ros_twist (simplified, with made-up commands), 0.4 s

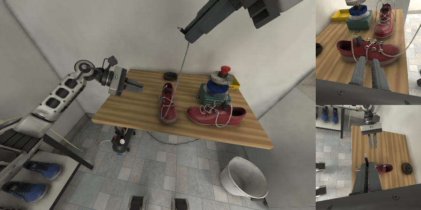R 355 -49 390, 38 58 -72, 88 1 47, 4. L 505 101 150, 17 -87 -47, -94 0 -35, 15. Base. Camera 121 4 431, 71 3 -71, 5 -100 0

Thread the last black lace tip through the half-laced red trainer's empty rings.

right_twist: {linear: {x: 0.070, y: -0.198, z: -0.033}, angular: {x: -0.10, y: 0.07, z: -0.07}}
right_gripper: {position: 0.000}
left_twist: {linear: {x: 0.000, y: 0.000, z: 0.000}, angular: {x: 0.00, y: 0.00, z: 0.00}}
left_gripper: {position: 0.015}
cmd_vel: {linear: {x: 0.000, y: 0.000}, angular: {z: 0.000}}
